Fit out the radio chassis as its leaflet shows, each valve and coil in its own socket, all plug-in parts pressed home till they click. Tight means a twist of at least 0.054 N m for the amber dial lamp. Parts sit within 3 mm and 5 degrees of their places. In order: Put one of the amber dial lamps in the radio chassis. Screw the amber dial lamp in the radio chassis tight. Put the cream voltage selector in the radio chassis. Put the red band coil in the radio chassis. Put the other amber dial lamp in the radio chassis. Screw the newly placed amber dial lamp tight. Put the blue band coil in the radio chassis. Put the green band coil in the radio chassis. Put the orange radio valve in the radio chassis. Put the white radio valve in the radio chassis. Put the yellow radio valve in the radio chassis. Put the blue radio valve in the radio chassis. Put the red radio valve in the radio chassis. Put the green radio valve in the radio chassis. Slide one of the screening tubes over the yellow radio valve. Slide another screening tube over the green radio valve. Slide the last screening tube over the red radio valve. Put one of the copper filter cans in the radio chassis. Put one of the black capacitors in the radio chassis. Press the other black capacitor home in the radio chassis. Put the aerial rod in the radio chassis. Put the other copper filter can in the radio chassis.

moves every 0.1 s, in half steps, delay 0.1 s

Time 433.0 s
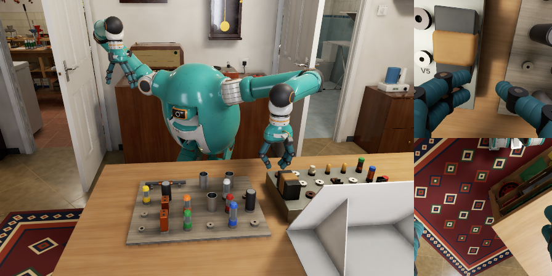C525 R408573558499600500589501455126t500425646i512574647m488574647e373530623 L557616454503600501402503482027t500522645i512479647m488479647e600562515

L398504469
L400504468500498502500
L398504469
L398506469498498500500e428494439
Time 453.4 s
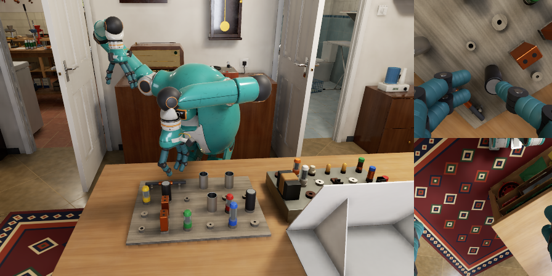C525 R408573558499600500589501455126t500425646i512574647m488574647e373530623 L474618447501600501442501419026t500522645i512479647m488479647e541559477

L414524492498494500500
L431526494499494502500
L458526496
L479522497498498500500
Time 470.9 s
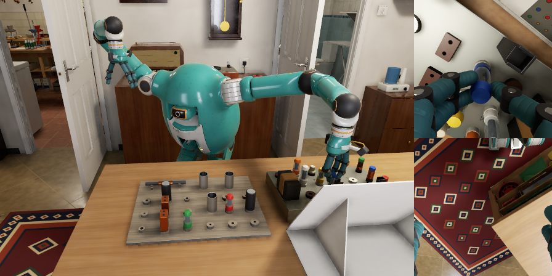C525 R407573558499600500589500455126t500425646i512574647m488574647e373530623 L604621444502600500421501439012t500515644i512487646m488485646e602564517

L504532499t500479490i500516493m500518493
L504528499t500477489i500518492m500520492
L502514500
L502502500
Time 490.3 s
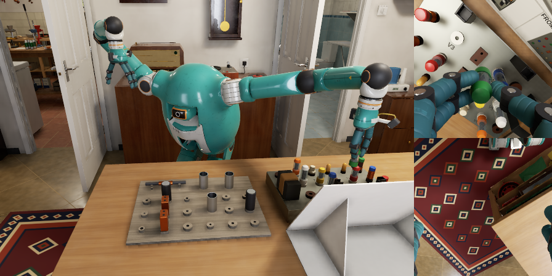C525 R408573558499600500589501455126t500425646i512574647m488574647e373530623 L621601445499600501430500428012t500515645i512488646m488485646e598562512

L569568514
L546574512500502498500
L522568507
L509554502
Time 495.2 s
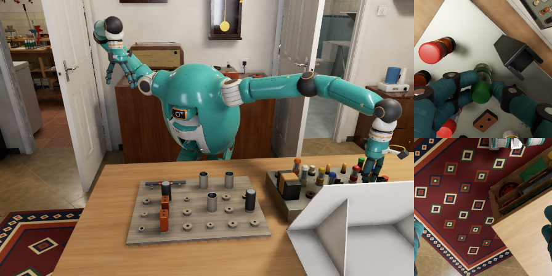C525 R408573558499600500589501455126t500425646i512574647m488574647e373530623 L635626448500600501429501430013t500516645i512487647m488485647e599564512

L500488500t500503499i500496499m500496499
L500474500t500508500i500490500m500492500
L498456500t500511500i500489500m500490500
L492442500t500507500m500493500
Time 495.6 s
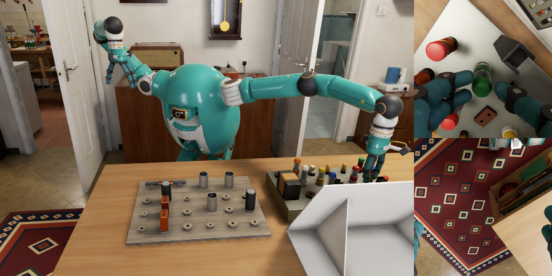C525 R408573558499600500589501455126t500425646i512574647m488574647e373530623 L635621448500600500429501430026t500523645i512480646m488479646e599564512

L462440497i500495500
L427448495
L404468492
L395490492
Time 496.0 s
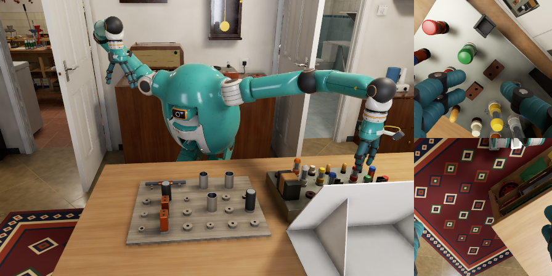C525 R408573558499600500589501455126t500425646i512574647m488574647e373530623 L624609447501600500429501430037t500528645i512473646m488473646e600562515

L391506491
L389512491500502502500
L389514491e498506492
L391514493
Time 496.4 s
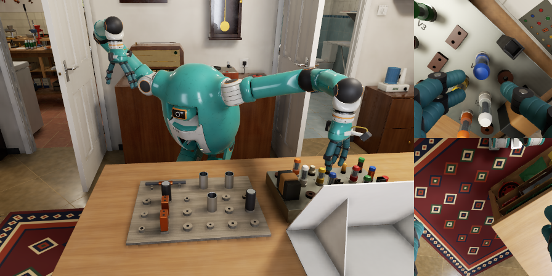C525 R408573558499600500589501455126t500425646i512574647m488574647e373530623 L600610445501600500428501430037t500528645i512473646m488473646e601561518

L391512491
L391514493
L391514491
L393512490
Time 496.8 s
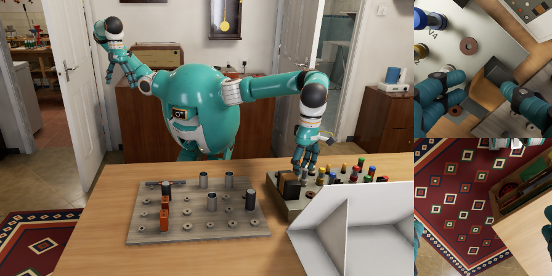C525 R407573558499600500589501455126t500425646i512574647m488574647e373530623 L576613443501600500428501430037t500528645i512473646m488473646e599561514

L391512491500502500500
L391514493
L391514493
L391512491
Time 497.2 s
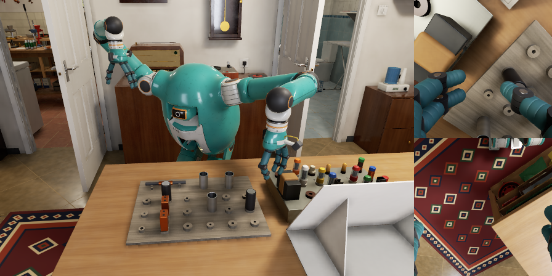C525 R407573558499600500589501455126t500425646i512574647m488574647e373530623 L552616441501600500428501431037t500528645i512473646m488473646e592562504

L391512491e450498452
L393514490
L393516490500502502500
L397522491
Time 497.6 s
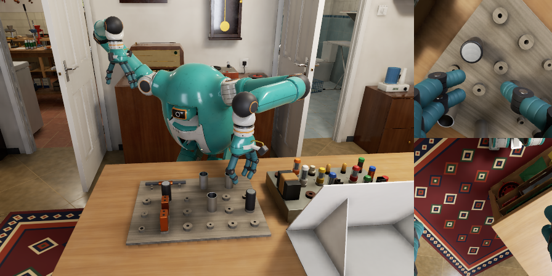C525 R408573558499600500589501455126t500425646i512574647m488574647e373530623 L531619439501600500428501431037t500528645i512473646m488473646e580562493

L410526495
L429528496498500500500
L456528496
L479526497
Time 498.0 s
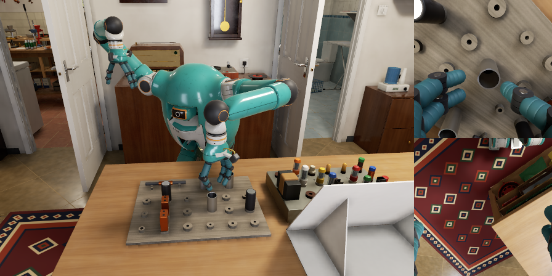C525 R407573558499600500589501455126t500425646i512574647m488574647e373530623 L510625437500600500427500432037t500528645i512473646m488473646e568564484

L492516500
hold
hold
hold
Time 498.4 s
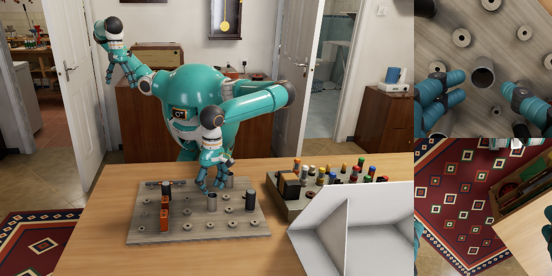C525 R408573558499600500589501455126t500425646i512574647m488574647e373530623 L508628437500600500427500431037t500528645i512473646m488473646e566566483

L501508498
L501518498
L500528500e498502499
L500530500
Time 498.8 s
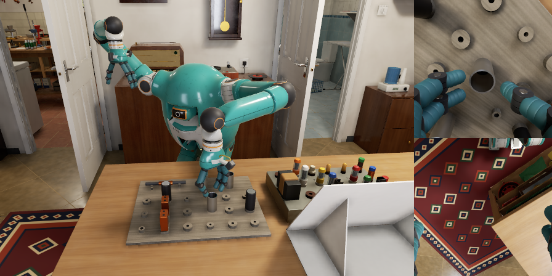C525 R408573558499600500589501455126t500425646i512574647m488574647e373530623 L508630437500600500427500431037t500528645i512473646m488473646e566566483

L500526500
L500520500
L500512500
hold
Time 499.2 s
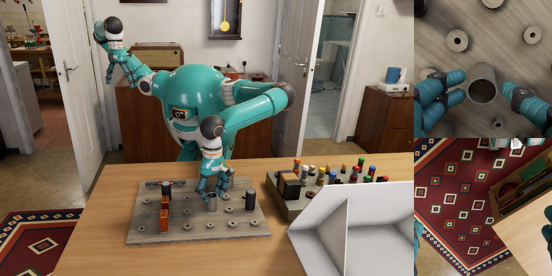C525 R408573558499600500589501455126t500425646i512574647m488574647e373530623 L508636437500600500427500431037t500528645i512473646m488473646e565567482

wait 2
L500500500t500496500i500505500m500505500
L498502500
hold
Lt500496500i500505500m500505500
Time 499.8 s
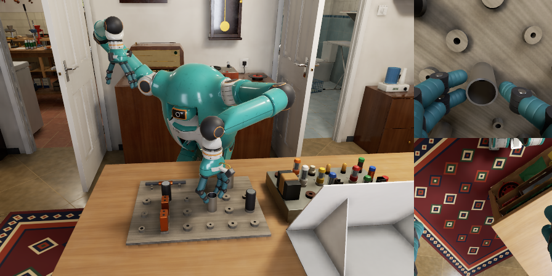C525 R408573558499600500589501455126t500425646i512574647m488574647e373530623 L508636437500600500427500431032t500525645i512476647m488476646e565568482

Li500505500
Lt500501500i500505500m500499500
L502492500t500498499i500501499m500502499
L502478500t500493498i500504498m500506498
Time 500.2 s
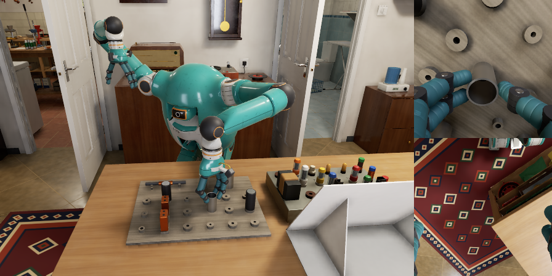C525 R408573558499600500589501455126t500425646i512574647m488574647e373530623 L508636437500600500427500432028t500524645i512480647m488478647e565568482

L506460501t500490497i500505498m500507498
L517444504
L541434509
L563432516t500492498i500505499m500508498
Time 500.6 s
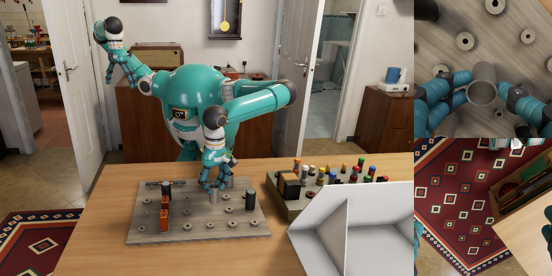C525 R407573558499600500589501455126t500425646i512574647m488574647e373530623 L511626437500600500427500431025t500522645i512481646m488479646e567565484

L581442520
L591454521502498500500t500491498i500506499
L596466523t500491497i500506498
L598474524t500490497m500509498
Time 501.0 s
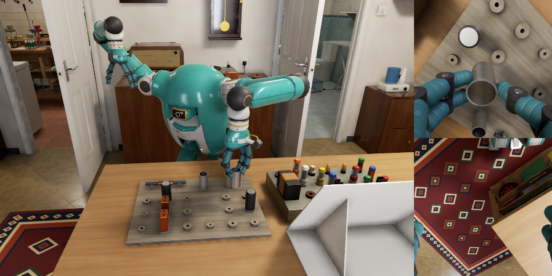C525 R408573558499600500589501455126t500425646i512574647m488574647e373530623 L529614442500600500428500431025t500522645i512481646m488479646e580562493

L600478524i500507498
L600478524
L600478524
L600478524500498500500
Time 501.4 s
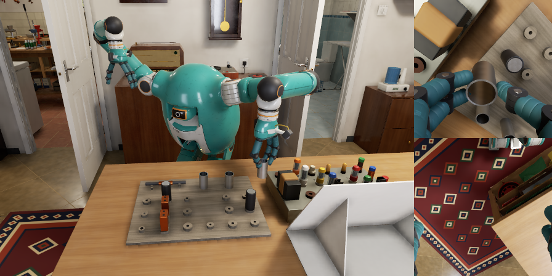C525 R408573558499600500589501455126t500425646i512574647m488574647e373530623 L551609447500600500428500431025t500522645i512481646m488479647e593561505

L598478524
L598478524
L598480524e528508549
L600482524e525512543
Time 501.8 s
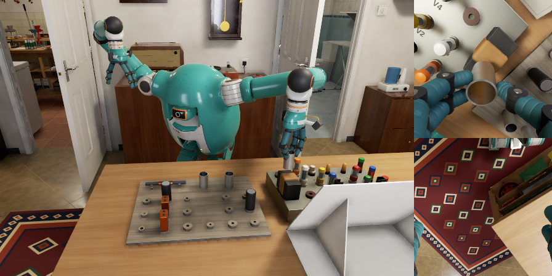C525 R408573558499600500589501455126t500425646i512574647m488574647e373530623 L571605452500600500428500430025t500522645i512481646m488479647e601561518

L602488523
L600496524
L583510519
L563524516500498498500
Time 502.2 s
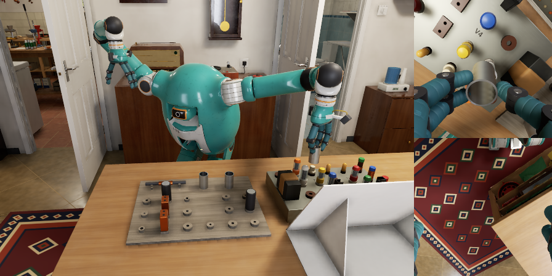C525 R408573558499600500589501455126t500425646i512574647m488574647e373530623 L595602458500600500428500430025t500522645i512481646m488479647e606563528

L537530510
L517526504
L504514501
hold
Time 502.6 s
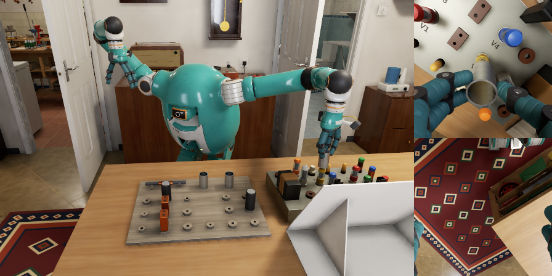C525 R408573558499600500589501455126t500425646i512574647m488574647e373530623 L602608460500600500429500430025t500522645i512481646m488479647e608563533

L500500500
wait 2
L500500498507500503500
L501500498511500504500
L501504498
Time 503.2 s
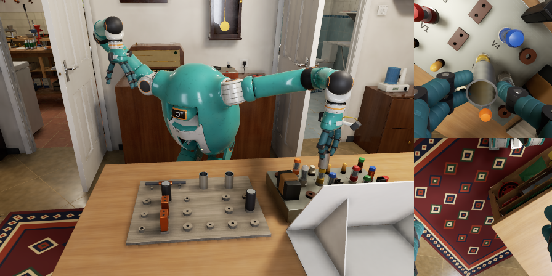C525 R408573558499600500589501455126t500425646i512574647m488574647e373530623 L602608460500600502429501430025t500522645i512481646m488479647e607563532

L500510500
L500522500e502508501
L500534500
L500544500
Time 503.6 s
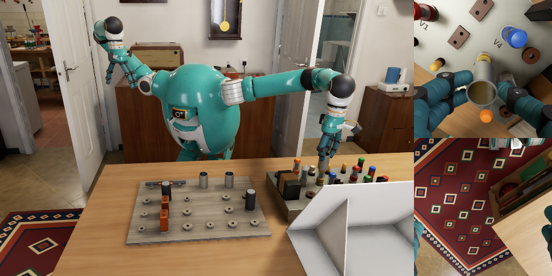C525 R407573558499600500589501455126t500425646i512574647m488574647e373530623 L603611460499600505429503430025t500522645i512481646m488479647e607563530

L500548500
L500542500
L500536500
L500526500
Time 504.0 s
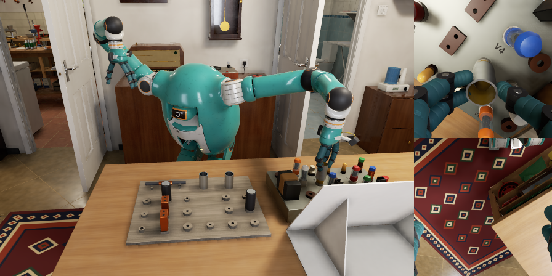C525 R408573558499600500589501455126t500425646i512574647m488574647e373530623 L603621460499600505429503430025t500522645i512481646m488479647e607564531

L500518500
L500514500
L500512500
L500508500
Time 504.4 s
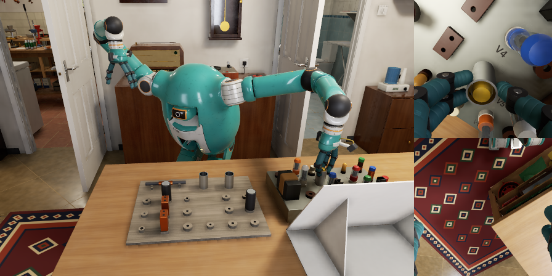C525 R408573558499600500589501455126t500425646i512574647m488574647e373530623 L603625460499600505429503430025t500522645i512481646m488479647e607564531

hold
Lt500489496i500506498m500510496
Lt500488496i500507498m500511496
Lt500491497i500505498m500508497
L500500500t500497499i500502499m500503499
Lt500501500i500499500m500499500
L500498500t500502500i500498500m500498500
L500496500t500503500i500497500m500497500
L500488500t500504500i500496500m500496500e502506500
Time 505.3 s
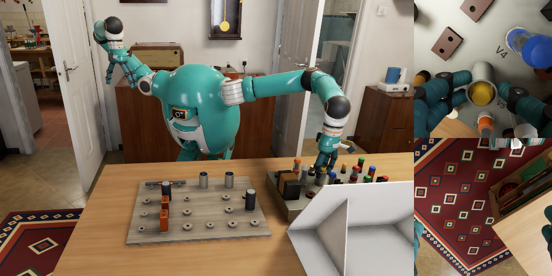C525 R408573558499600500589501455126t500425646i512574647m488574647e373530623 L603626460499600505429503430028t500523645i512480646m488477646e607564531

L500476500t500504500i500494500m500496500
L498458500
L490442502
L458442506500498500500
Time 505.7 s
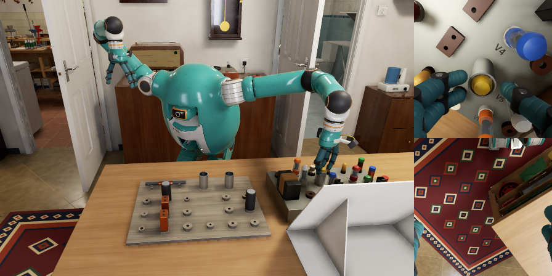C525 R408573558499600500589501455126t500425646i512574647m488574647e373530623 L602621460499600505429502430037t500528645i512475646m488473646e607564531

L424450510500496500500
L402474513500496498500e498502490
L394498513498496499500e497504486
L392510513498496500500e493500481
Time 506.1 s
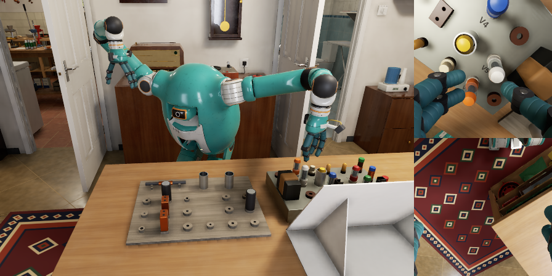C525 R407573558499600500589501455126t500425646i512574647m488574647e373530623 L588610462500600504431503428038t500528645i512473646m488473646e607563530

L393518515e490498474
L392520513499496502500
L392520513
L393520515500496500500
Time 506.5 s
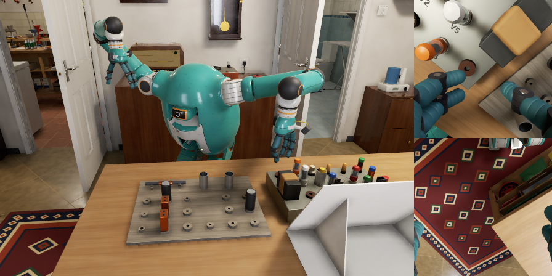C525 R408573558499600500589501455126t500425646i512574647m488574647e373530623 L564614465500600502433501426038t500528645i512473646m488473646e605563525

L393522515500496500500
L394526513498496500500
L398530514498496500500
L413532513
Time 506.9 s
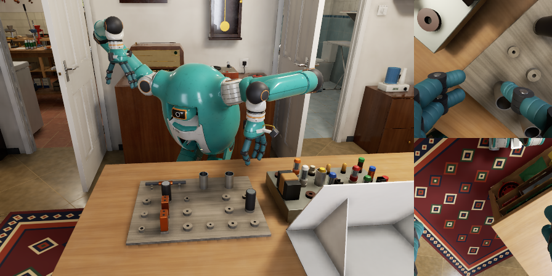C525 R408573558499600500589501455126t500425646i512574647m488574647e373530623 L540619467500600501435501424038t500528645i512473646m488473646e598561513

L432532510498498500500
L458530506
L478526503500498502500
L492516502
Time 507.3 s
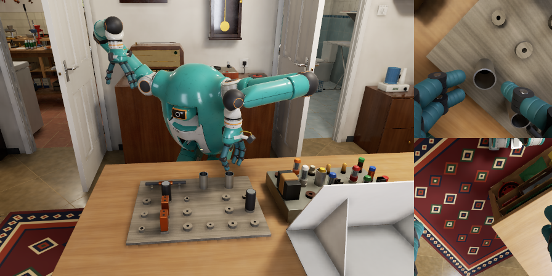C525 R407573558499600500589501455126t500425646i512574647m488574647e373530623 L525626469501600500436500423038t500528645i512473646m488473646e591562502

hold
L500500500
hold
hold
L500508498
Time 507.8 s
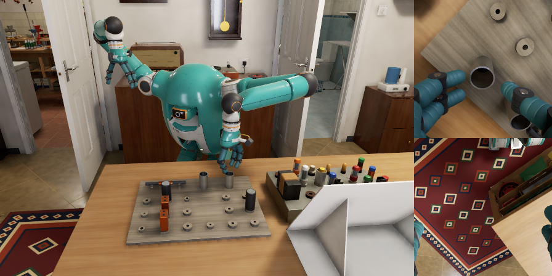C525 R408573558499600500589501455126t500425646i512574647m488574647e373530623 L524628470500600501437500423038t500528645i512473646m488473646e590562502

L500518498
L500526500
L500530500
L500528500
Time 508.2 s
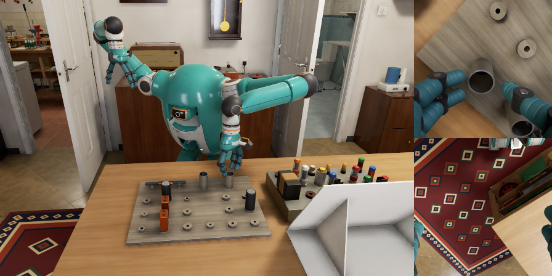C525 R407573558499600500589501455126t500425646i512574647m488574647e373530623 L524631469500600500437500423038t500528645i512473646m488473646e590563501

L500520500
L500510502
hold
hold
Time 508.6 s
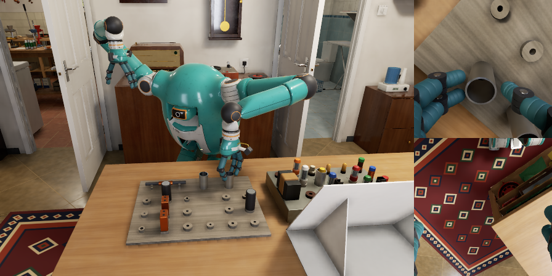C525 R407573558499600500589501455126t500425646i512574647m488574647e373530623 L524636470500600501437500423038t500528645i512473646m488473646e589564500

hold
L500502498t500496500i500504500m500505500
L501504498
Lt500496500i500504500
Lt500496500i500504500m500505500
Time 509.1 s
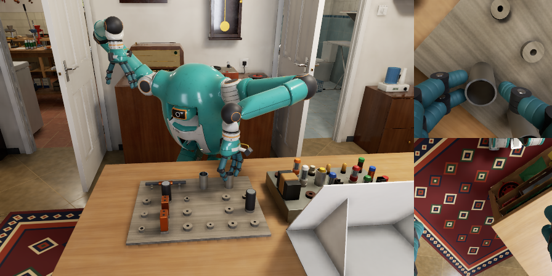C525 R407573558499600500589501455126t500425646i512574647m488574647e373530623 L524636469500600501437500423031t500525645i512476646m488476646e589564500

L500500500t500496500i500504500m500505500
Lt500501500i500504500m500501500
L500492500i500504500
L500478500i500501500
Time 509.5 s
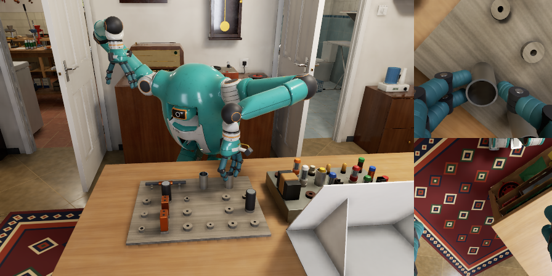C525 R407573558499600500589501455126t500425646i512574647m488574647e373530623 L524636469500600501437500423028t500524645i512480646m488478647e589564501

L502458500t500494499i500501500m500505499
L506442499t500489497i500505498m500508498
L518424496t500493499i500503499m500505499
L534412494t500493498i500505498m500506498
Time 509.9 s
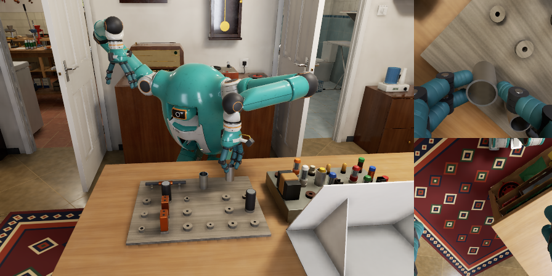C525 R407573558499600500589501455126t500425646i512574647m488574647e373530623 L525626469500600500437500423025t500522645i512481646m488479647e590562502

L553416489t500493498m500508498
L571430485500498498500t500491497i500506498m500509497
L584450482t500490497i500507498m500509497
L592468480t500488496m500510497e531508542
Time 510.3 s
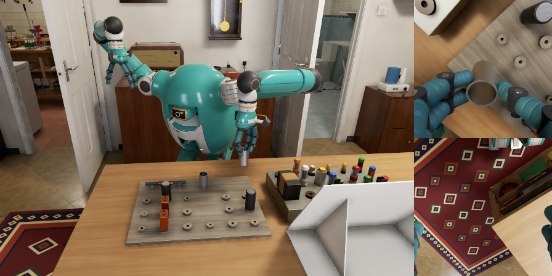C525 R407573558499600500589501455126t500425646i512574647m488574647e373530623 L536610467500600500437500422025t500523645i512482646m488479647e596560510

L598484481500500500500i500508498
L600492480t500487496m500511497
L602496480
L600496480
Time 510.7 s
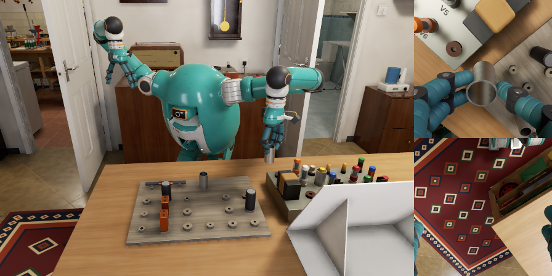C525 R408573558499600500589501455126t500425646i512574647m488574647e373530623 L560605463500600500437500422024t500522645i512482646m488480647e602562520

L600498480500498498500e515510527
L602496478
L600496478
L602496480
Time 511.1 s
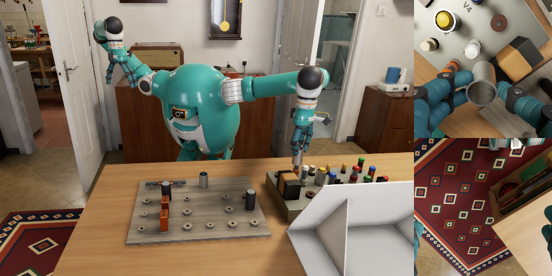C525 R408573558499600500589501455126t500425646i512574647m488574647e373530623 L582604458500600500438500422024t500522645i512482646m488479647e605564526

L600496480
L598496481
L600496478e494502483
L600498478e490504476
